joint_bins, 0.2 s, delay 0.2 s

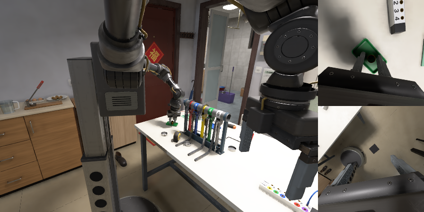R joints -4 128 -7 121 -59 26 127, 344 -532 420, 0 0 -100, 0 -100 0, 110. L joints 69 52 -117 95 -61 -28 51, 388 485 29, -3 30 -95, 99 11 0, 35. Torso joints 841. Base. Camera 115 -745 623, 12 94 -33, 99 -12 0

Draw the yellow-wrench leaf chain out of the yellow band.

128 128 128 128 128 128 128 255 142 136 132 148 109 129 136 80 128 128 128 128
